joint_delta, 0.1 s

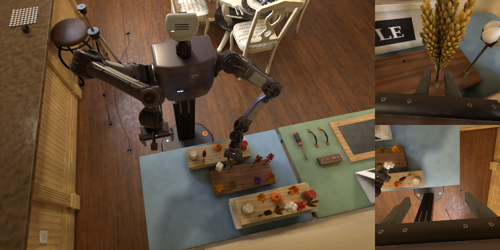R joints 160 35 -131 115 -75 51 156, 403 -185 576, 0 0 -100, 0 -100 0, 110. L joints 31 55 -97 93 28 -16 -118, 467 193 92, 75 -33 -58, -40 -92 0, 26. Torso joints 907. Base. Camera 816 -113 1486, -45 7 -89, 19 98 -3

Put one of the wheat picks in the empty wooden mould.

L500500500500500500500474
